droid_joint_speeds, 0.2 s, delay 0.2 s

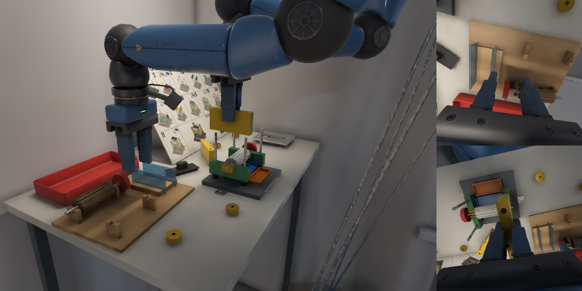R joints -42 11 95 0 -107 43, 393 68 176, 0 0 -100, 1 100 0, 15. L joints 1 15 75 0 -91 1, 529 226 94, 0 0 -100, -5 100 0, 41. Torso joints 808. Base. Camera 129 626 326, 44 -83 -34, -88 -47 2

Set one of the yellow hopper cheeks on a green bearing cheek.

[0.00, -0.04, -0.08, -0.01, 0.14, -0.01, 0.92, 0.00, 0.00, 0.00, 0.00, 0.00, 0.00, 0.57, 0.000, 0.000, 0.000, 0.00]
